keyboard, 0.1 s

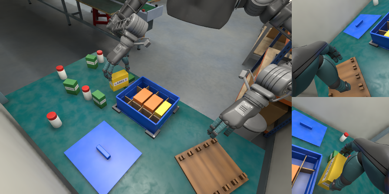R -91 462 550, 0 100 0, -80 0 -60, 83, tips 14 -2 125, 24 96 126, 6 96 125, -10 41 58. L 301 452 275, 0 100 -1, 82 0 57, 70, tips 15 -4 124, 24 -89 126, 7 -89 126, -10 -40 66. Base. Camera 630, 6 74 67, 100 -8 0

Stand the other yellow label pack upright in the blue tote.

R> d21 r1 s3 q4 x15
